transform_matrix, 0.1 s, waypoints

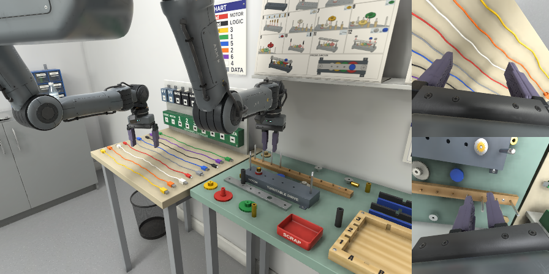R 492 -395 883, 0 0 -100, 23 97 0, 24. L 482 107 877, 0 0 -100, 0 100 0, 94. Base. Camera -409 -407 1261, 90 25 -35, 25 -97 -5
right matrix: -0.973 0.232 -0.003 0.492 0.232 0.973 0.004 -0.395 0.004 0.003 -1.000 0.883; gripper: 0.024
left matrix: -1.000 0.000 0.002 0.482 0.000 1.000 0.000 0.107 -0.002 0.000 -1.000 0.877; gripper: 0.094
base: 0.000 0.000 0.000

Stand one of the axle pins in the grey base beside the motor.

right matrix: -0.975 0.220 -0.001 0.498 0.220 0.975 0.003 -0.399 0.002 0.003 -1.000 0.881
left matrix: -1.000 0.000 0.000 0.481 0.000 1.000 0.000 0.108 0.000 0.000 -1.000 0.877
